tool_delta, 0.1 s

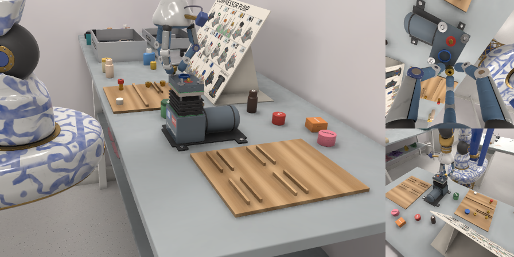R -38 240 904, 0 100 0, -98 0 -22, 22, tips 0 -19 147, 17 10 147, -16 10 147. Base. Camera 406, 1 40 92, 100 -3 0

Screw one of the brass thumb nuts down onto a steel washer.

R500500500500500505478t500505500i495497500m505497500 B500500500
